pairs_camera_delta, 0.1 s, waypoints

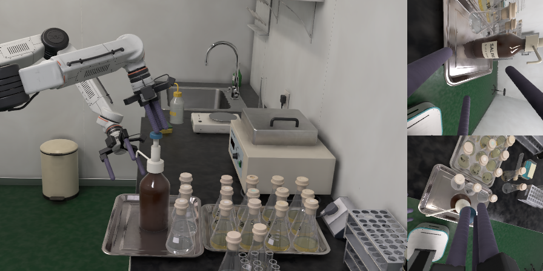R -131 -24 1562, 36 91 20, 90 -28 -34, 17. L -260 120 1817, 39 74 -54, 29 -66 -70, 116. Camera 1643, 5 -94 -33

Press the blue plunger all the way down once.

R: position x=-1 y=+22 z=+8 rotation rx=-0.1 ry=+0.1 rz=+0.1 grip=+1 | L: position x=+0 y=+0 z=+0 rotation rx=+0.2 ry=-0.3 rz=-0.2
